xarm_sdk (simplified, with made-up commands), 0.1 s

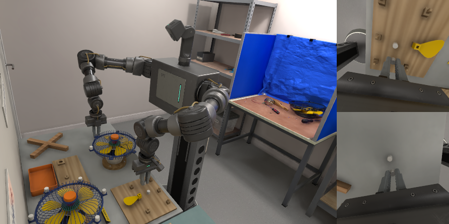R 430 -270 41, 0 0 -100, -99 15 0, 14. L 432 218 49, -1 0 -100, 99 -14 -1, 14. Base. Camera 927 823 768, -63 -65 -42, -75 66 11
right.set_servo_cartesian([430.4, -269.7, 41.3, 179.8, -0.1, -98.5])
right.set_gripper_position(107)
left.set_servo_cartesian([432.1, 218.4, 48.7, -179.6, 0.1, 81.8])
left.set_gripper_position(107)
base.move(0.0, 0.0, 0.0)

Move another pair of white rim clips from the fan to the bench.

right.set_servo_cartesian([430.6, -268.7, 20.1, 179.8, -0.1, -97.5])
right.set_gripper_position(0)
left.set_servo_cartesian([432.2, 219.4, 28.6, -180.1, 0.0, 82.8])
left.set_gripper_position(0)
